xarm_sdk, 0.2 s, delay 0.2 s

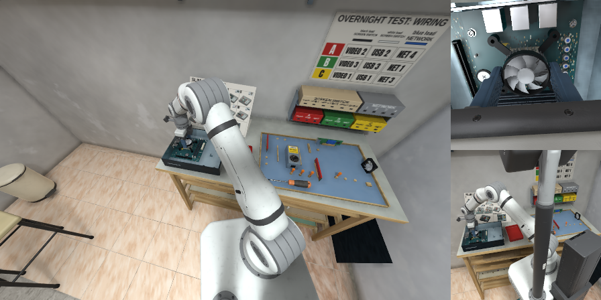R 619 287 903, -1 0 -100, 94 -33 -1, 57. Base. Camera 0 141 1536, 64 -8 -76, -12 -99 0
arm.set_servo_cartesian([618.6, 287.2, 902.8, -179.6, 0.2, 70.9])
arm.set_gripper_position(442)
base.move(0.0, 0.0, 0.0)

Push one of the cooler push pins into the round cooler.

arm.set_servo_cartesian([618.6, 287.2, 902.5, -179.6, 0.2, 70.8])
arm.set_gripper_position(558)
